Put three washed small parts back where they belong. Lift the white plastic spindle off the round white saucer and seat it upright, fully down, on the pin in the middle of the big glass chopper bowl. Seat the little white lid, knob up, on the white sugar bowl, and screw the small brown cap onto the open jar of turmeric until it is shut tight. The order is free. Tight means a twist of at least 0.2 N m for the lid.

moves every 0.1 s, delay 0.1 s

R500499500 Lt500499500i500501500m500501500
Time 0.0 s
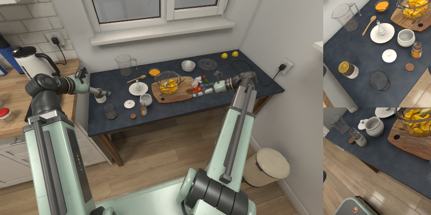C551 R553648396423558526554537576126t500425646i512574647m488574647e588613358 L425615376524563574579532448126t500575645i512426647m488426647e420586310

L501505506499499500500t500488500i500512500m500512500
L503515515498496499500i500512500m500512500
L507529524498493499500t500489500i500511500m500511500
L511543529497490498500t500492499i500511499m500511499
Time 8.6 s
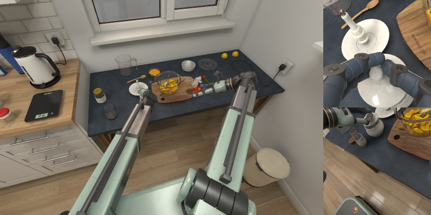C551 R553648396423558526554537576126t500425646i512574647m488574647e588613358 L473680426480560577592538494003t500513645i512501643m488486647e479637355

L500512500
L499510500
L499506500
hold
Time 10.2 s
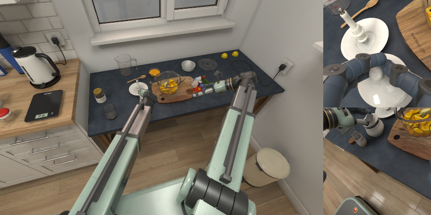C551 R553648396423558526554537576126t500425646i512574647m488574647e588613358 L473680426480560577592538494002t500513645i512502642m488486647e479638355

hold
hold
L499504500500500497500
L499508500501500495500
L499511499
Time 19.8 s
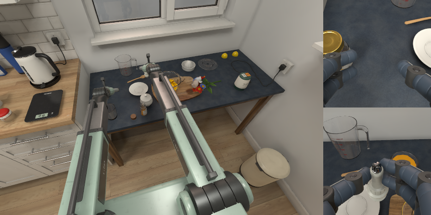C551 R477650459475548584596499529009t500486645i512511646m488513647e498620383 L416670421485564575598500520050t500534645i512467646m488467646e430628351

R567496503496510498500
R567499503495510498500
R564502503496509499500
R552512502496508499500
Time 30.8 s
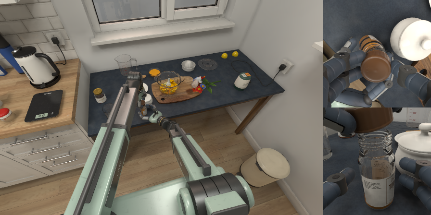C551 R470696401427517567568500574055t500463645i512536646m488536646e519671340 L469676401502598521534479592030t500524645i512478646m488476646e465616363

hold
Rt500505500i500495500m500495500 L499502500
L498505500
Rt500505500 L498507501
Rt500505500i500495500m500495500 L499506502
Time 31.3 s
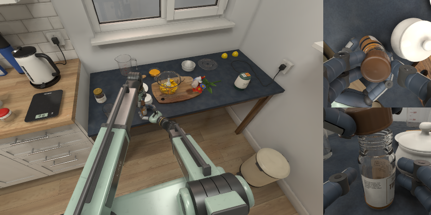C551 R470696401427517567568500574048t500467645i512532646m488532646e519671340 L469678401502598521534479592030t500524645i512478646m488476646e465617363

Rt500505500i500495500m500495500 L500503503497500500500
Rt500505500i500495500m500495500 L501502504494500500500
Rt500505500i500495500m500495500 L501501505489500501500
Rt500499500i500499500m500501500 L500502505485500501500
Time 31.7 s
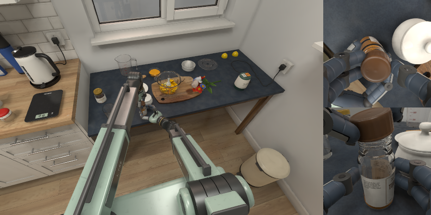C551 R470696401427517567568500574039t500471646i512528647m488528647e519671340 L469679402502598517534483592030t500524645i512478646m488476646e465618365

Rt500509497i500493498m500493498 L500503504484500502500
Rt500519493i500486496m500486496 L500503503485500501500
Rt500527490i500480494m500480494 L500502501490500501500
hold
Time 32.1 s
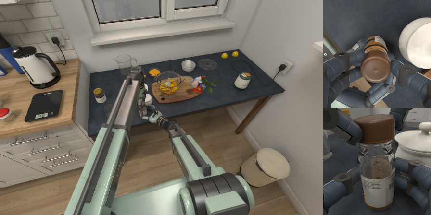C551 R470696401427517567568500574036t500473645i512527646m488527646e519671340 L469680403500600500534500594030t500523645i512478647m488476646e466618377

Ri500480494m500480494
hold
hold
L500503500
L500507500500502500500
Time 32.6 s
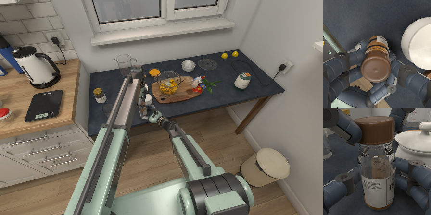C551 R470696401427517567568500574035t500474645i512526646m488527646e519671340 L469680403499600497534503594030t500523645i512478647m488476646e466618379

L500507500500511500500
L500504500500523500500
L500503500500541500500t500477491i500518494m500519494
L500503500500555500500t500475489i500520493m500521493
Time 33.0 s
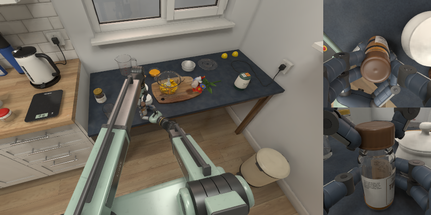C551 R470696401428517567568500574035t500474645i512526646m488526646e518671341 L469682403499600497548503588030t500523645i512478646m488476646e467620380

L500503500500565500500
L500503500500568500500
L499502500500569500500
L499502499500569500500
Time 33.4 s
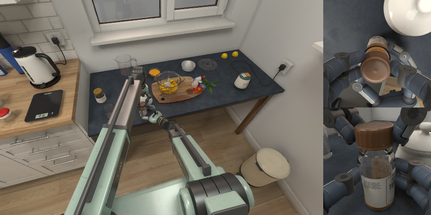C551 R470696401428517567568500574035t500474645i512526646m488526646e518671341 L469682403498600499594502534029t500523645i512478646m488476646e468620379

L499503499501569500500
L499503499501569500500
L498503499500569500500
L498503500500570500500
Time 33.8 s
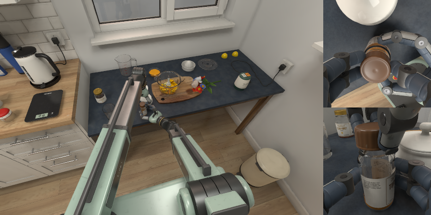C551 R470696401428517567568500574035t500474645i512526646m488526646e518671341 L469682403498600501590502457029t500523645i512478646m488476646e468620377

L497503500500570500500
R500499500 L497503500500569500500
L497503500500569500500
L498503501500569500500
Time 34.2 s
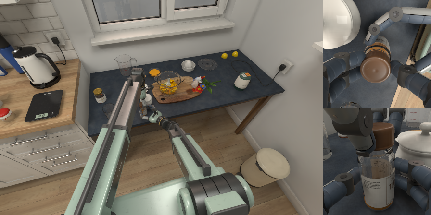C551 R470696401428517567568500573035t500474645i512526646m488526646e518671341 L469682402500600502532502405029t500523645i512478646m488476646e467620376

L498503501501569500500
L498503501501569500500
L498503501501569500500
L498503501500569500500
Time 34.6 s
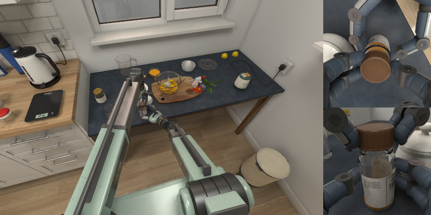C551 R470696401428517567568500573035t500474645i512526646m488526646e518671341 L469682402502600502455502411029t500523645i512478646m488476646e466620376

L498503501500570500500
L498503501500570500500
L499503502501569500500
L499503502501567500500
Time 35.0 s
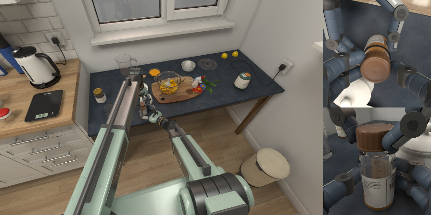C551 R470696401428517567568500573035t500474645i512527646m488526646e518671341 L469682402503600500404503471029t500523645i512478646m488476646e465620377

L499503502500558500500
L499503501500546500500
L499502501500528500500
L499502501500515500500
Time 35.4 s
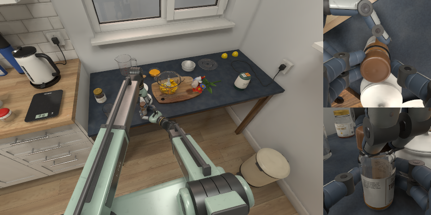C551 R470696401428517567568501573035t500474645i512526646m488526646e518671341 L469683402503600499406503533029t500523645i512478646m488476646e465620378

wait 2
L500502501
hold
Rt500513497i500490498m500490498 Lt500487496i500511497m500511497
Rt500499500i500499500m500499500 Lt500499500i500501500m500501500
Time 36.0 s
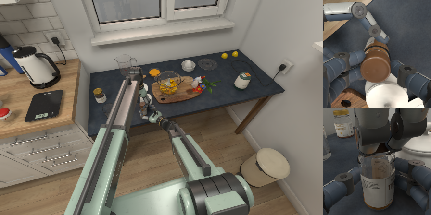C551 R470696401428517567569500573035t500474645i512526646m488526646e518671340 L469683402503600498408503540029t500523645i512478646m488476646e465620379

Rt500498500i500502500m500502500 Lt500502500i500498500m500498500
Rt500496499i500504500m500504500 Lt500504500i500496500m500496500
Rt500492500i500508500m500508500 L500502501t500510500i500489500m500489500
Rt500492500i500509500m500509500 Lt500514500i500484500m500486500
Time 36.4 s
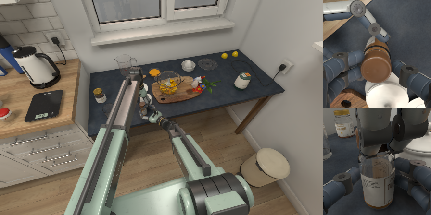C551 R470696401428517567568500573041t500471645i512529646m488528646e518671340 L469683402503600498409503540035t500526645i512475647m488474647e465621379

Rt500495500i500506500m500506500 Lt500511500i500488500m500491500
Rt500498500i500502500m500502500 Lt500505500i500494500m500496500
Li500499500
Li500501500
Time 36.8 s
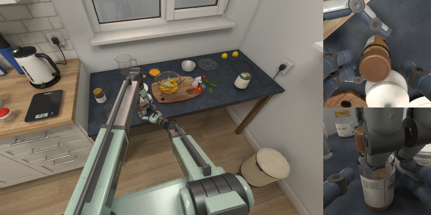C551 R470696401427517567568500574055t500464645i512536646m488536646e518671340 L469683402503600498409503541059t500538645i512462647m488463647e465621379

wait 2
R503496497 L500494500
R509490492 L500484500
R516481486 L499471500
R521473480 L498460501
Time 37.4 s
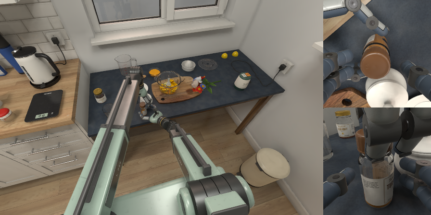C551 R472694400427517567568500574055t500464645i512536646m488535646e519670339 L469681403503600498409503541058t500538645i512463647m488463647e465620378

R522466482 L495454503
R518461489 L492452507
R513462498 L490457509
R507468504 L491466508
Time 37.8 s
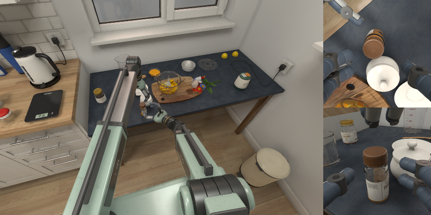C551 R479683395427517567568500574055t500464645i512536646m488535646e525661333 L467666404503600499409503541058t500538645i512463647m488463647e464608379

R503478506 L494477506
hold
L498495501
L499499500
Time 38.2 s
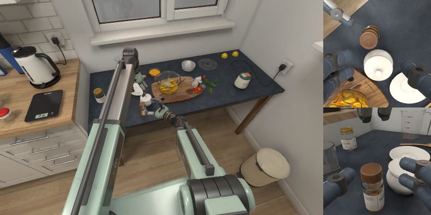C551 R480676396427517567568500574055t500464645i512536646m488535646e527653334 L465658406503600498409503541058t500538645i512463647m488463647e462600382

hold
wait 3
R509495506500501500500
R519492513501502500500
R533488517501504500500
